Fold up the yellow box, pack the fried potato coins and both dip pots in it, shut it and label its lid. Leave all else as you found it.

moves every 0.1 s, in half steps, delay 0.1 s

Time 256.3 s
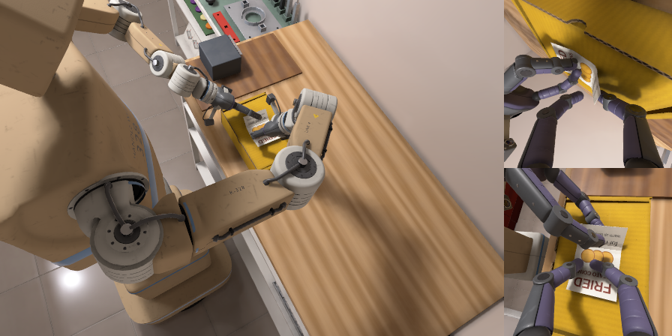C564 R522712384460585535581515556009t500485646i500510645e529636311 L518708395584554494463565566017t500519646i500486647e420671446

R497510495i500517506 Lt500496499
Ri500518506 Lt500496499
Ri500519506 Lt500496499
Ri500520506 L496498500503500501500t500496499
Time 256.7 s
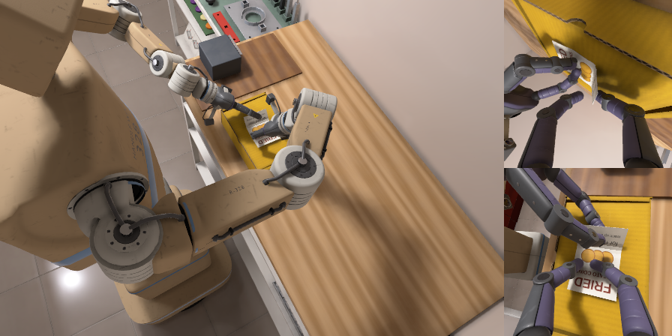C564 R522712384460585535581515556009t500485646i500511645e529636311 L518708395584554495463565566015t500517646i500486647e420671446

L496498502
Ri500521506 L495496503504500503500
Ri500522506 L492496506504500503500
Ri500523506 L492494511505500502500
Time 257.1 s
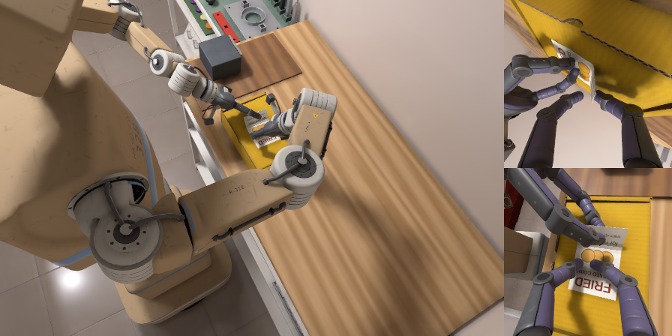C564 R522712384460585535581515556009t500485646i500511645e529636311 L517708396583555495462563568013t500515646i500486647e420671446

Ri500524506 L488494517509500505500
Ri500524506 L483492524512500505500t500497499
Ri500524506 L478488533514498506500
L476484538514498506500
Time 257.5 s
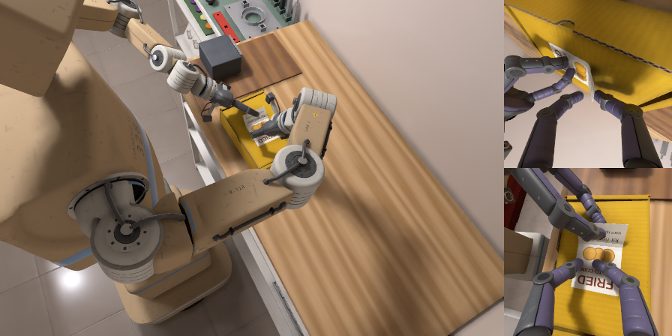C564 R521712384460584536581515557013t500485646i500515646e529636311 L515708399582558498461558571013t500515647i500486647e420670447

L483486528t500497498
Ri500519504 L489488519505498502500
Ri500517504 Lt500501500
L503498496t500502501
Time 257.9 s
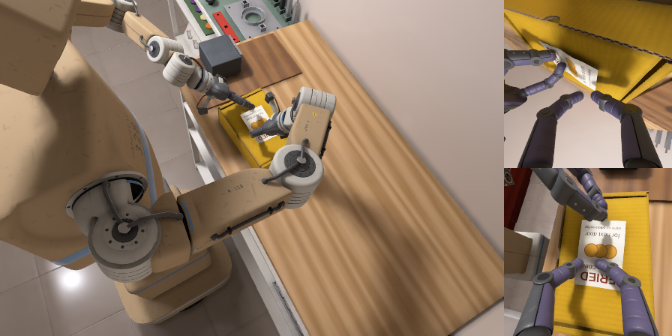C564 R521712385460584536581514557017t500485646i500518647e529636311 L512707404580560502459553574010t500512645i500486647e418668450

Ri500516504
Ri500515504 Lt500502501
Ri500514504
hold
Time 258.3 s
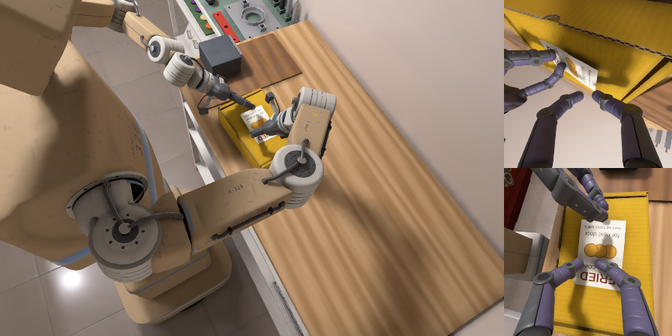C564 R521712385460584536581514557016t500485646i500518647e529636311 L513706404580560502459553574013t500515646i500486647e418668450

Ri500513504 L500500496
L501500493
Ri500512504
hold
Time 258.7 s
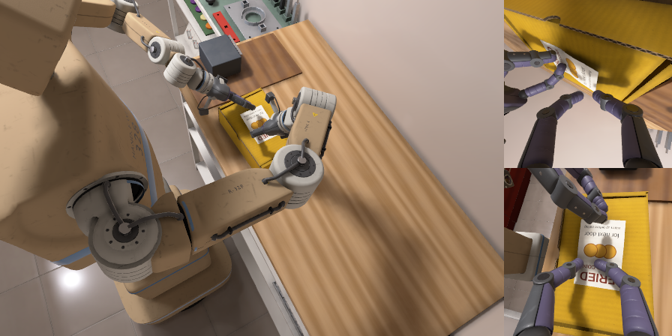C564 R521712385460584536581514557015t500485646i500517647e529636311 L513707403580560502459553574013t500515646i500486647e418668449

Ri500512504
Ri500511504
R500506487 L493478504
R500490487i500510504 L479446512e493482517
R496484500496496500500 L464422522t500512500i500488500e496470524
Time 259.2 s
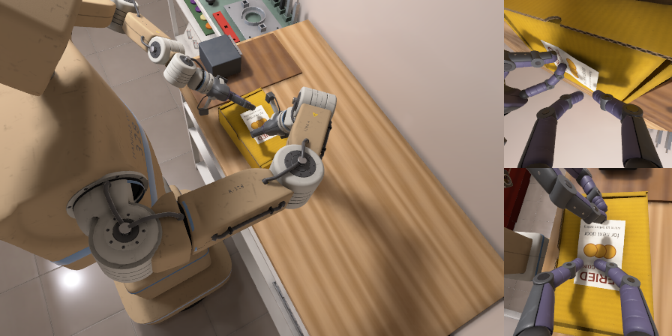C564 R521712385460584536581514557016t500485646i500517648e529636311 L513706403580560502459553574013t500515646i500486647e418668450

R485488529498488501500i500506502 L451418533500500500500t500513500i500486500e506456530
R481502538500486500500i500497499 L445422542i500488500e514438538
R487518524i500491496 L443430548e512418543
R495524503i500490496 L448440543e502404546
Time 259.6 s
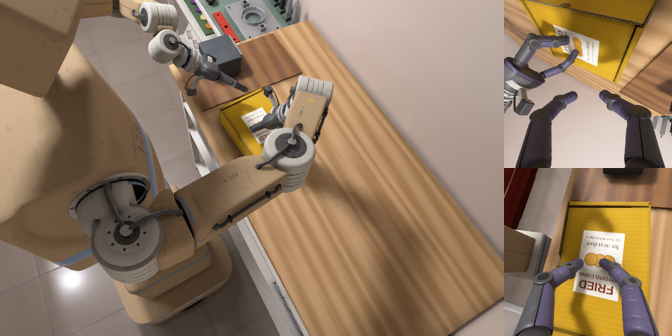C564 R520711389458585532577515561022t500485646i500524651e524633320 L504690409581559501460554574036t500527646i500474647e418659456

Ri500493497 L455448535t500501500e488402544
Ri500496499 L468464525e482424531
L485482510
Ri500500502
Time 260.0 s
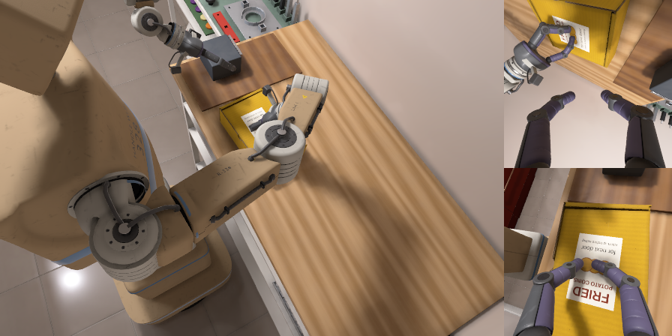C564 R520713391458585533577514562011t500485646i500512644e522634322 L495680417581559502459554574040t500528646i500472647e416642464

hold
Ri500502503
Ri500503503
R492500488i500504504
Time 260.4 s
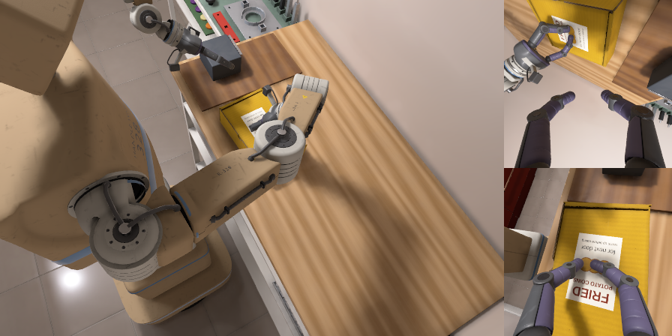C564 R520713391458585533577514562009t500485646i500511644e522634322 L495680418580560502459553574040t500529646i500472647e415641465

R492484488i500505504
R484478508i500505503
R466482539i500503501
R460502546i500500499
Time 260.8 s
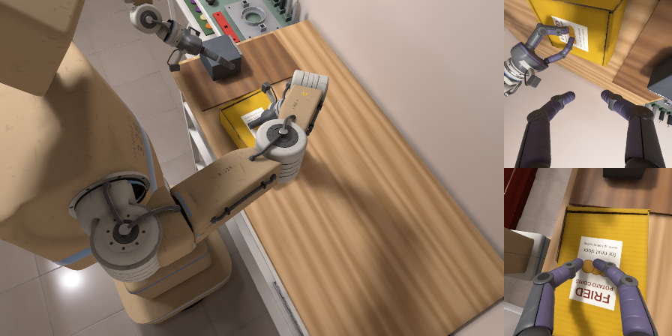C564 R518710392458585532577515562014t500485646i500516648e522633322 L495680418580560502459553574040t500529646i500472647e415641465

R474522528
R493526504i500499499
R500516491
hold
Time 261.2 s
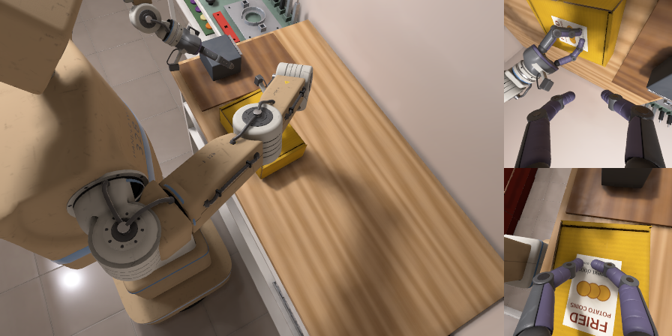C564 R514713399458585532577515562010t500485646i500512645e513634331 L494679418580560501459553574040t500529646i500472647e415641465

hold
Ri500505503
hold
Ri500507504
hold
R496494478i500508505
R500462460i500509505
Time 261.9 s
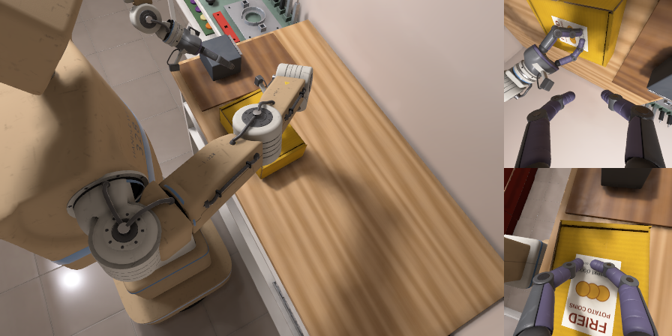C564 R514713399458585533577514562010t500485646i500511645e513634331 L494680418580560501459553574040t500529646i500472647e415641465

R508430443t500488500i500522503
R512414434t500486500i500515499e573466417
R514418429i500508498e559464420
R514424429t500495500i500500498e548456425
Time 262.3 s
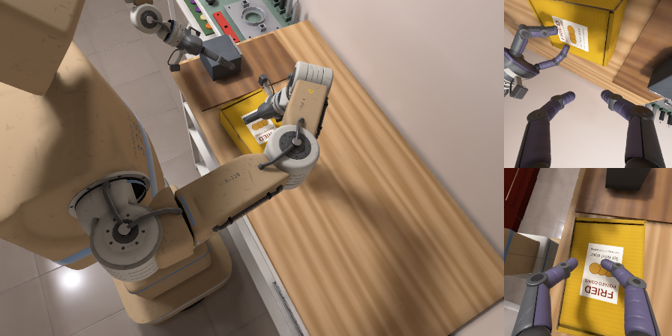C564 R516700388458585532577515562039t500474646i500529648e526631317 L495680418580560501459553574040t500529646i500472647e415641465

R513434431e536462433 L496496497
R512446438e526462443
R508462454e516468459
R504480476
